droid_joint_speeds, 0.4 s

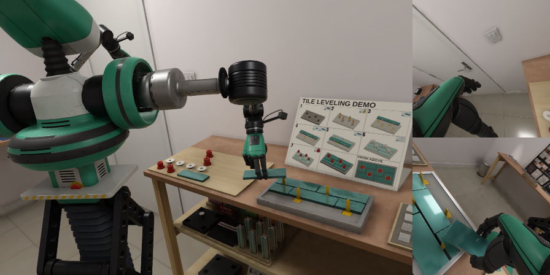R joints 78 99 -104 105 -92 97 14, 198 -531 947, 6 -9 -99, -99 10 -7, 43, tips 15 14 124, 24 72 126, 7 72 125, -10 42 56, -22 42 51. L joints 86 19 -50 87 48 -106 47, 548 60 1294, 0 0 -100, -100 0 0, 96, tips 15 12 123, 21 -106 124, 4 -106 125, -13 -107 122, -28 -104 102. Torso joints 373. Base. Camera -705 -555 1412, 92 21 -33, 18 -97 -13

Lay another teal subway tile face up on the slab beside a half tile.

[0.09, 0.28, -0.25, -0.39, 0.26, -0.20, 0.09, 0.71, 0.000, 0.000, 0.000, 0.000, 0.000, 0.000, 0.000, 0.000, 0.000, 0.000, 0.000, 0.000, 0.000, 0.000, 0.000, 0.00, 0.00, -0.01, -0.01, 0.00, 0.01, 0.00, 0.00, 0.000, 0.000, 0.000, 0.000, 0.000, 0.000, 0.000, 0.000, 0.000, 0.000, 0.000, 0.000, 0.000, 0.000, 0.000, 0.000, 0.000, 0.000, 0.000]
